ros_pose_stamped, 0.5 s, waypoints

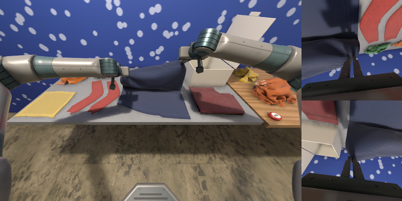R 753 -198 263, 82 0 -57, -1 100 0, 10. L 766 183 163, 82 0 -57, 0 100 0, 11. Base. Head 0 43. Camera 139 0 507, 73 0 -68, 0 -100 0
right_pose: {position: {x: 0.7530, y: -0.1980, z: 0.2634}, orientation: {x: -0.003, y: 0.886, z: 0.001, w: 0.463}}
right_gripper: {position: 0.0095}
left_pose: {position: {x: 0.7660, y: 0.1835, z: 0.1628}, orientation: {x: -0.002, y: 0.887, z: 0.000, w: 0.462}}
left_gripper: {position: 0.0108}
base: {forward: 0.0000, left: 0.0000, turn_left: 0.000}
head: {pan: 0.001, tilt: 0.749}

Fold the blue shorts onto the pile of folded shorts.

right_pose: {position: {x: 0.6829, y: -0.1983, z: 0.1999}, orientation: {x: -0.003, y: 0.887, z: 0.001, w: 0.461}}
right_gripper: {position: 0.0053}
left_pose: {position: {x: 0.7292, y: 0.1830, z: 0.1274}, orientation: {x: -0.002, y: 0.887, z: 0.001, w: 0.462}}
left_gripper: {position: 0.0060}
base: {forward: 0.0002, left: 0.0000, turn_left: 0.000}
head: {pan: -0.002, tilt: 0.750}
